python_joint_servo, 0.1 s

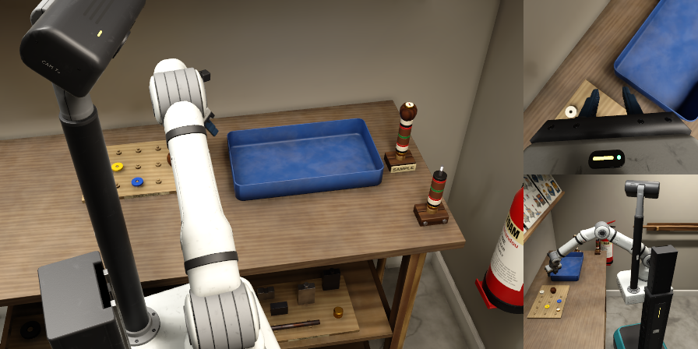R joints -83 51 75 -36 43 -100, 237 703 114, 44 22 -87, 47 -88 1, 43. Torso joints 551. Base. Camera -71 -582 1138, 25 69 -68, 93 -36 -2
arm.servo_j([-1.450, 0.891, 1.300, -0.635, 0.755, -1.754])
arm.gripper.move(0.043)
torso.move(0.551)
base.move(0.000, 0.000, 0.000)

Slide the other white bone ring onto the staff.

arm.servo_j([-1.506, 0.967, 1.159, -0.583, 0.784, -1.849])
